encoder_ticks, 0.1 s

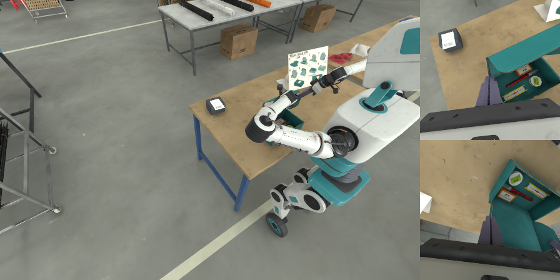R joints 109 54 -101 134 -108 70 66, 446 -141 987, 50 19 -84, -33 94 2, 2. L joints 120 54 -112 134 -105 62 65, 449 148 989, 50 -20 -84, -35 -94 2, 2. Torso joints 338. Base. Camera -42 863 1721, 53 -34 -78, -54 -84 -1
3287,2662,903,3575,820,2840,2800,2,3412,2662,768,3570,853,2758,2784,2,338,0,0,2048

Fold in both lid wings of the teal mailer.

3273,2733,906,3550,882,2768,2578,0,3400,2730,766,3535,930,2696,2543,0,338,0,0,2048
